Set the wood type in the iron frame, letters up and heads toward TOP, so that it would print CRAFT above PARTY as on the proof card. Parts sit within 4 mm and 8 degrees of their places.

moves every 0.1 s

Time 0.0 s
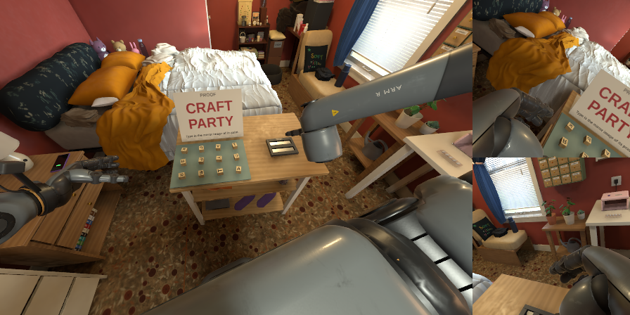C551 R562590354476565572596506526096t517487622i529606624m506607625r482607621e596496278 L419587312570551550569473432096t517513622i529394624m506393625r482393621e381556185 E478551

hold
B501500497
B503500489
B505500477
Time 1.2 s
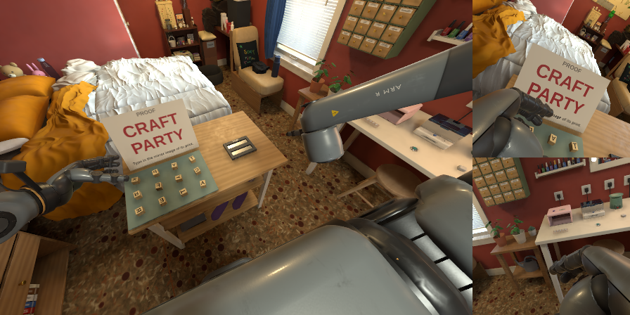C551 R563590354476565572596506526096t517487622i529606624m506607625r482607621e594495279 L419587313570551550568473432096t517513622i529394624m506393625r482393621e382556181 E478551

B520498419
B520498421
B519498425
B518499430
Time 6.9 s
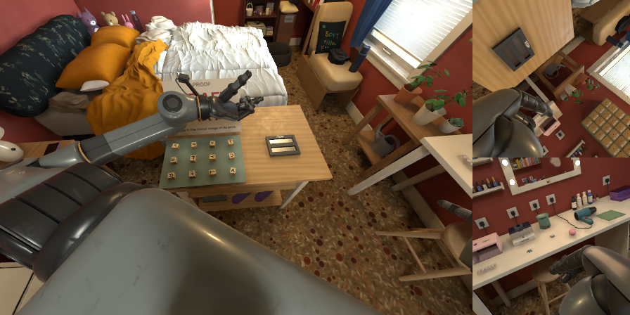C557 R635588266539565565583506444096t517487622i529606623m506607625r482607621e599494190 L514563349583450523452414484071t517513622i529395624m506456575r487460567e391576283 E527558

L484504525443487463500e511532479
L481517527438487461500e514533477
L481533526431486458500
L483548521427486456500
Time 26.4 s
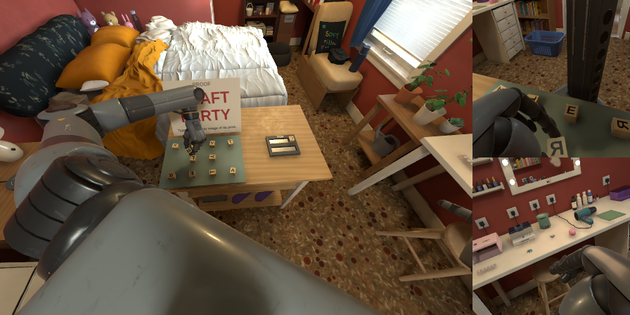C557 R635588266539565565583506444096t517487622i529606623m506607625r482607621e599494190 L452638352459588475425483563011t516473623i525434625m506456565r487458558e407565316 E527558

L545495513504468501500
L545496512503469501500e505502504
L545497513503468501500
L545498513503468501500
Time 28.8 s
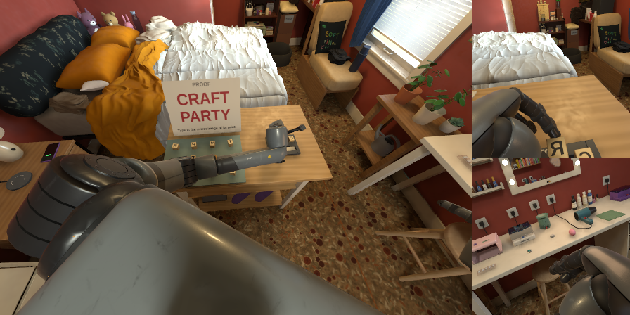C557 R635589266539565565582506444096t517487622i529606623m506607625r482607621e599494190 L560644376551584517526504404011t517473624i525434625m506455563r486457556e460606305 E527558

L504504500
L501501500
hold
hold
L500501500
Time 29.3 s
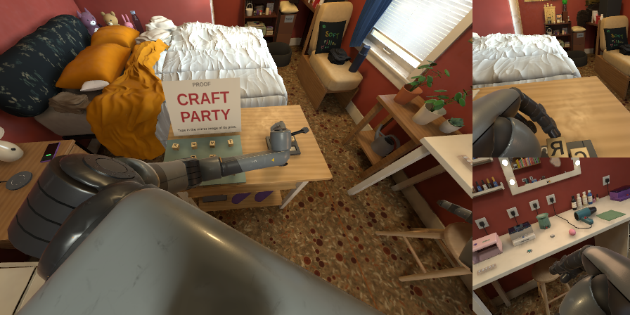C557 R635588266539565565583506444096t517487622i529606623m506607625r482607621e599494190 L561645376550584520529506405011t517473624i525434625m506455563r486457556e463606305 E527558

L501503500
L502505500500501500500
L502505500
L502505500499501499500
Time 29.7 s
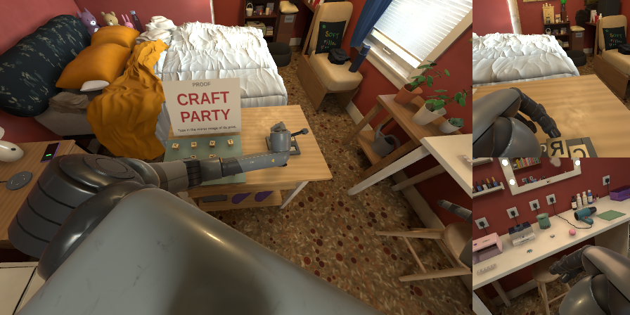C557 R635588266539565565583506444096t517487622i529606623m506607625r482607621e599494190 L562647376550584520528506404011t517473624i525434625m506455563r486457556e463606305 E527558

L502505500
L501505500
L500505500
L500504499
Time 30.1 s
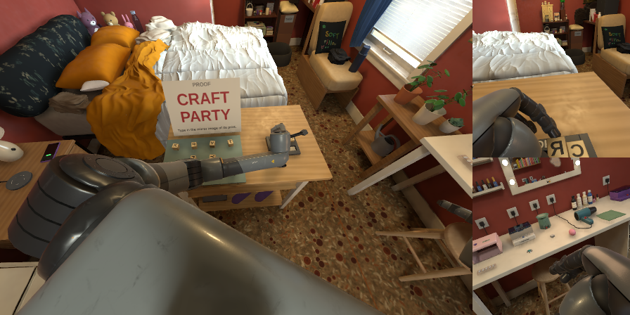C557 R635588266539565565583506444096t517487622i529606623m506607625r482607621e599494190 L562649376551584519528505404011t517473624i525434625m506455563r486457556e464606304 E527558

L500502498
L500501498498501500500
L501502500495501500500
L501503502492500499500
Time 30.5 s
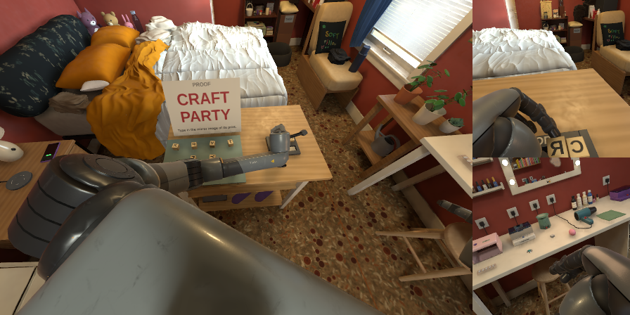C557 R635588266539565565583506444096t517487622i529606623m506607625r482607621e599494190 L563650376551584516527501404011t517472624i525434625m506455563r486457556e464606304 E527558

L502504504490500499500
L501503503492500500500
L501502502
hold
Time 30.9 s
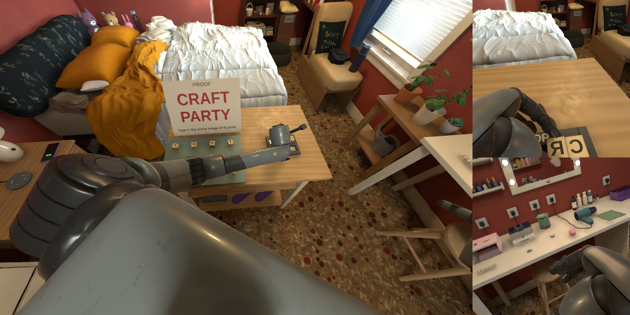C557 R635588266539565565583506444096t517487622i529606623m506607625r482607621e599494191 L563651376552585507527491404011t517473624i525434625m506455563r486457556e466605305 E527558

hold
hold
Lt502493498i500507498
Lt501498500i500502500
Lt500501500i500499500
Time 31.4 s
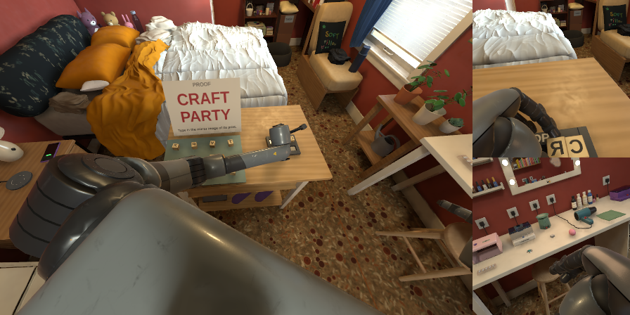C557 R635588266539565565583506444096t517487622i529606623m506607625r482607621e599494191 L563651377552585507527491404012t517473624i525434625m506455563r486457556e466605306 E527558

Lt500502500i500499500
Lt500502500i500498500
Lt500503500i500498500
Lt500506500i500495500m500501503r500501502
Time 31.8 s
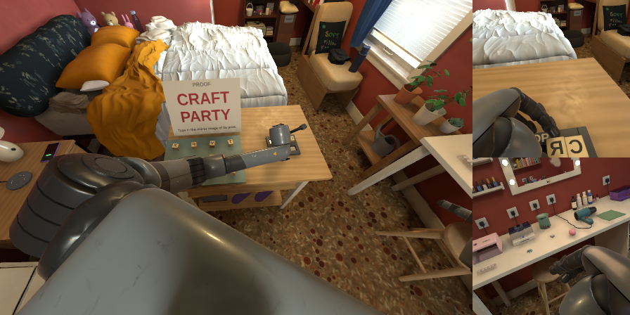C557 R635588266539565565583506444096t517487622i529606623m506607625r482607621e599494191 L563651377552585507527491404015t517475624i525431625m506455563r486457556e466605306 E527558

Lt500507500m500501507r500501505
Li500498500m500502507r500501505
Lm500500507r500501505
L500498500t500499500m500500505r500501505
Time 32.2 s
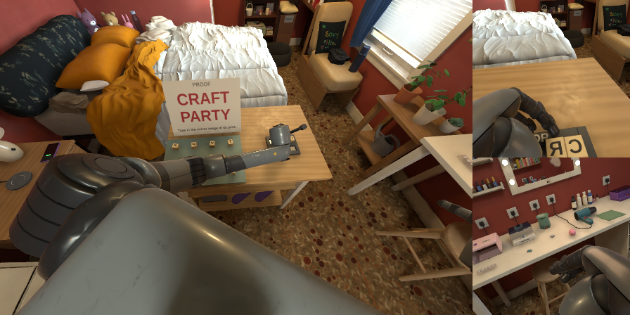C557 R635588266539565565583507444096t517487622i529606623m506607625r482607621e599494191 L563651376552585507527491404022t517481624i526428625m506457571r487458562e466605305 E527558

L500491500r500501504
L496484498m500500502r500501503
L488479493500501500500e482501502
L477478486500502500500
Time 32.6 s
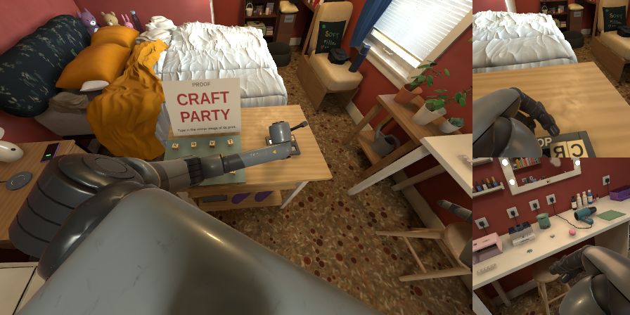C557 R635589266539565565583507444096t517487622i529606623m506607625r482607621e599494190 L561645375552585507527491404021t517480624i526428625m506457574r487460566e463605306 E527558

L465481479500503500500
L457487475499504500500
L455491473499504501500
L455494473500504501500e450500482
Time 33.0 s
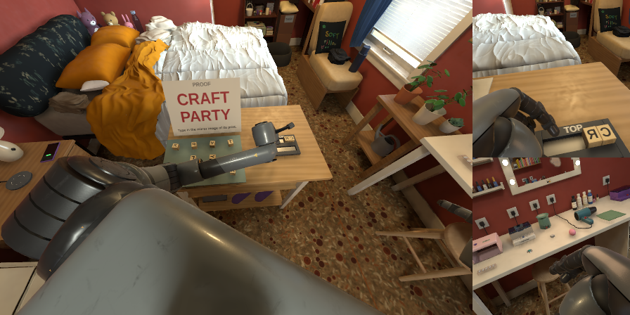C557 R635588266539565565583506444096t517487622i529606623m506607625r482607621e599494190 L545639365552585504522491403021t517480624i526428625m506457575r487460566e445608300 E527558

L454496473500505501500e448496480
L454498472500505500500e449493477
L454500472500504500500e450490474
L454501472499504501500
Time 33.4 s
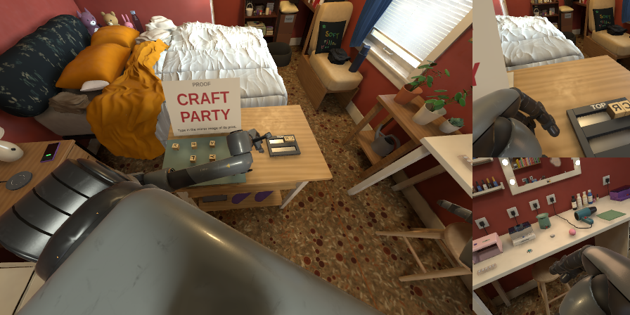C557 R635588266539565565583507444096t517487622i529606623m506607625r482607621e599494190 L525638353552586501516492402021t517480624i526428625m506457575r487460566e423605291 E527558

L454502472499504501500
L455503473500504500500
L455505473500504500500e455470468
L457507473500504501500e460466469
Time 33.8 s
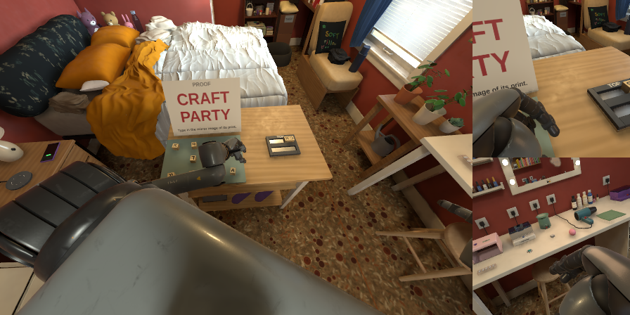C557 R635588266539565565583507444096t517487622i529606623m506607625r482607621e599494190 L505639341551586498510492401021t517480624i526428625m506457575r487460566e402596277 E527558

L462510476500504501500
L469512481
L480513488500502500500
L489511494
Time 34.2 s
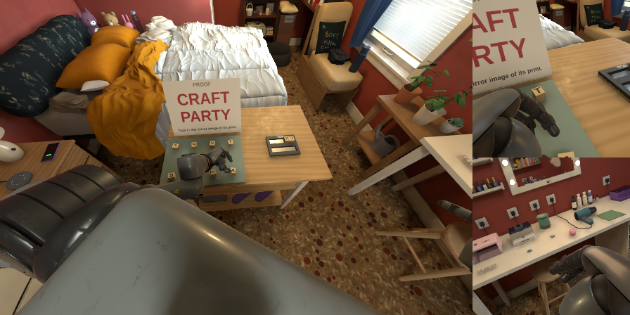C557 R635588266539565565583506444096t517487622i529606623m506607625r482607621e599494191 L493643333550587496506492401021t517480624i526428625m506457575r487460566e393585266 E527558

L495506498
hold
hold
L504505500t500501500i500499500
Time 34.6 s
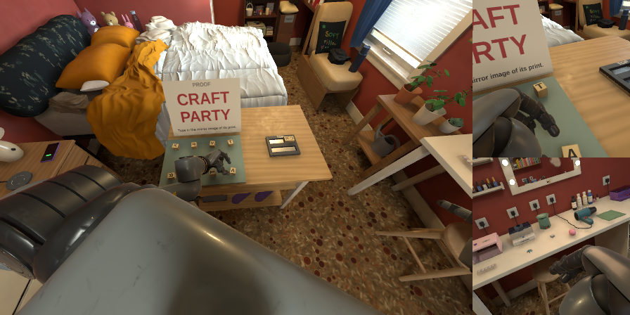C557 R635589266539565565583506444096t517487622i529606623m506607625r482607621e599494190 L491645332550587495505492400021t517480624i526428625m506457575r487460566e392585265 E527558

L508510500499501501500
L510512500
L509512500i500499500
L507510499
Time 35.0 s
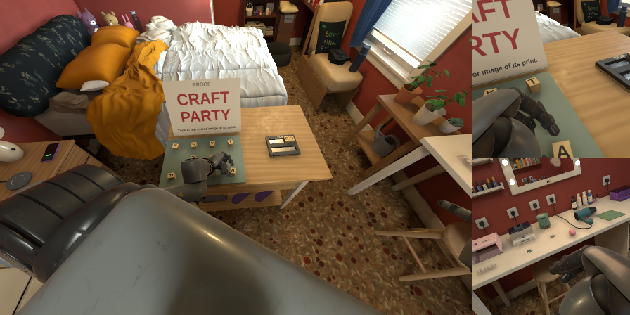C557 R635589266539565565583506444096t517487622i529606623m506607625r482607621e599494190 L494650332549587494504491400022t517480624i526427625m506457575r487460566e395589266 E527558

L504506499
L502502499
hold
L500501500
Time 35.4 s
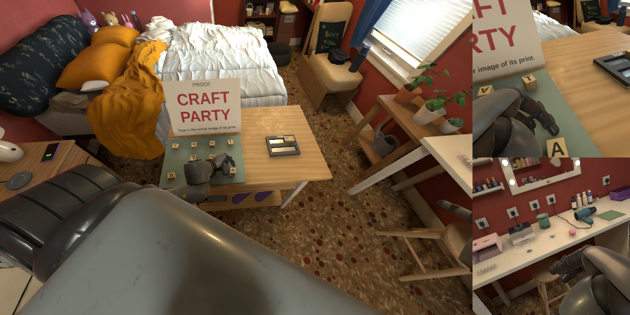C557 R635589266539565565583506444096t517487622i529606623m506607625r482607621e599494191 L496651332549587494504491400022t517480624i526427625m506457575r487460566e397591266 E527558

hold
L500500500t500497500i500503500
Lt500495500i500505500
Lt500495500i500505500
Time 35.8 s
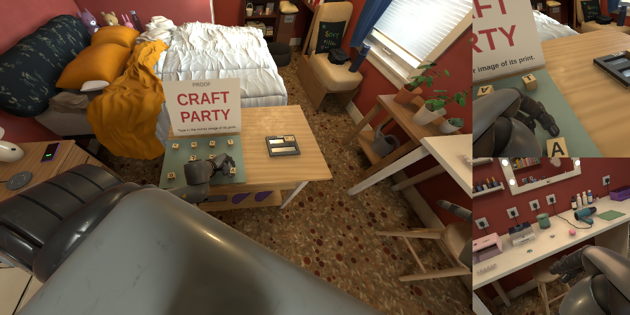C557 R635589266539565565583506444096t517487622i529606623m506607625r482607621e599494190 L496652332549587494504491400020t517479624i526428625m506457575r487460566e397591266 E527558

Lt500495500i500505500
Lt500496500i500505500
Lt500496500i500505500
Lt500498499i500503499
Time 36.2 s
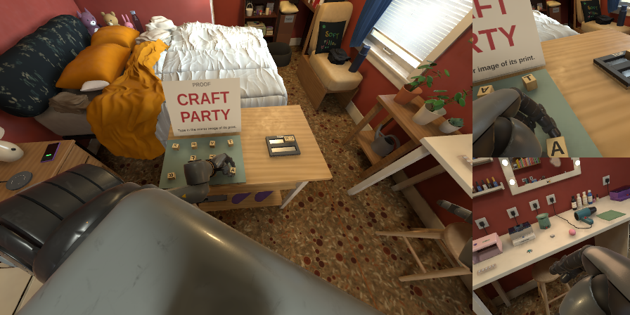C557 R635589266539565565583506444096t517487622i529606623m506607625r482607621e599494190 L496652332549587494504491400013t517474624i525433625m506457575r487460566e397591266 E527558

Lt500494498i499507498m500500498r500500499
Lt501489497i499511496m500500497r500500497
Lt501488497
L500499500i499511497m500500497r500500497
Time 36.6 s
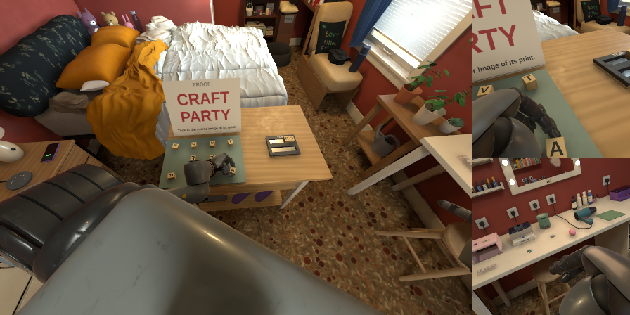C557 R635589266539565565583506444096t517487622i529606623m506607625r482607621e599494190 L496652332549587494504491400011t516473623i525435624m506456572r487460564e397591266 E527558

L500493500m500500497r500500497
L501485501t503488498m500500497e496494507
L509478507501499500500t503489498m500500497r500500497e500499514
L519475514502498500500
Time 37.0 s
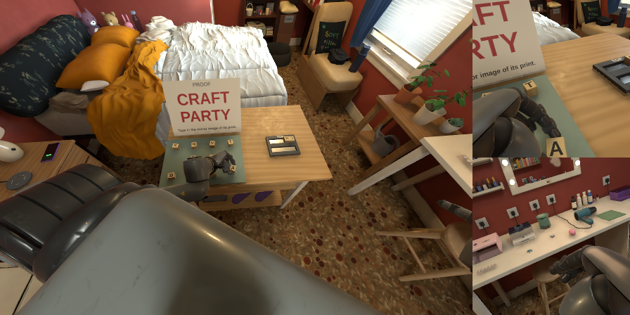C557 R635588266539565565583506444096t517487622i529606623m506607625r482607621e599494191 L497646333549587495505492400011t516473623i525435625m506456568r487460561e396590269 E527558

L531478522502497499500m500500497r500499497
L539483527502496500500
L542488530502495500500t503489497m500500497r500499498e541529533
L543492531503495500500e544525532
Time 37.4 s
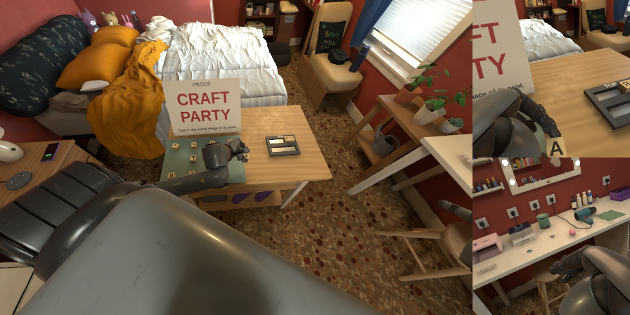C557 R635588266539565565583506444096t517487622i529606623m506607625r482607621e599494190 L512638344550587501511495401011t516473623i525435625m506456565r487459558e409601280 E527558

L544496531503495500500e547521530
L544498531503495499500m500499499r500499499e548517528
L543500531504495499500e548512525
L543502531504495500500e549508523
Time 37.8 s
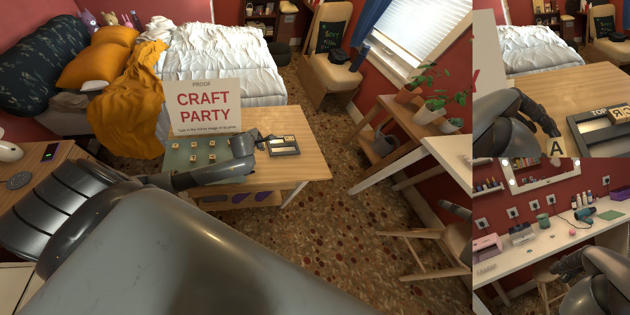C557 R635588266539565565582506444096t517487622i529606623m506607625r482607621e599494190 L531637358550586509518499402011t516473623i525435625m506456564r487458557e430608292 E527558

L543504530503494500500e549504522
L542507529503494500500e548500520
L538509527503495500500
L532511523503497499500
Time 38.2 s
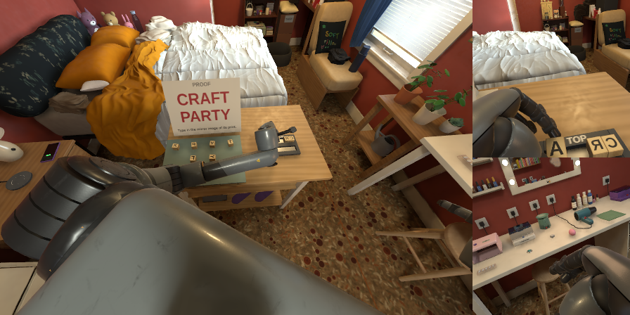C557 R635588266539565565583506444096t517487622i529606623m506607625r482607621e599494190 L549640371549586516526503404011t516473623i525435625m506455563r486458556e451609301 E527558

L521512516502498499500
L511511509501498500500
L504507504
L501503501
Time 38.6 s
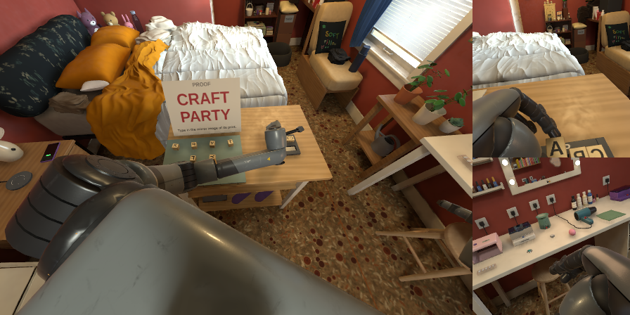C557 R635588266539565565583506444096t517487622i529606623m506607625r482607621e599494190 L556644375548586519529504404011t516473623i525435625m506455563r486458556e459608302 E527558

L499501500
hold
hold
hold
L500501500
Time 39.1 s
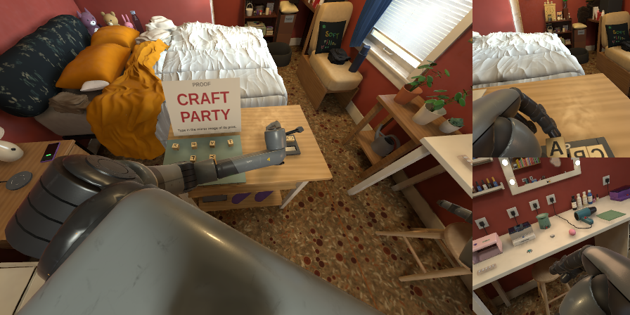C557 R635588266539565565583506444096t517487622i529606623m506607625r482607621e599494190 L556645376549585519529505404011t516473623i525435625m506455563r486458556e459608302 E527558

L501503500
L501505499
L501505499500499499500
L501506500t504489498i499512497
